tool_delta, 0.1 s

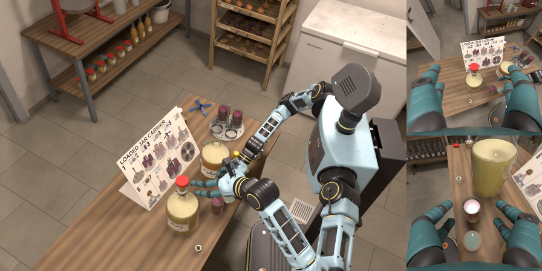R 146 1285 813, -56 60 -58, -72 0 70, 74, tips 19 -45 131, 19 45 131, -19 45 131, -19 -45 131. L 62 892 597, -54 57 61, 75 0 66, 112, tips 19 66 131, 19 -66 131, -19 -66 131, -19 66 131. Base. Camera 2198, 3 76 65, 100 -4 0

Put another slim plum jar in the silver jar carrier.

R494500505498500502501t500500500i500500500m500500500r500500500 L500500500500500500500 B500500500
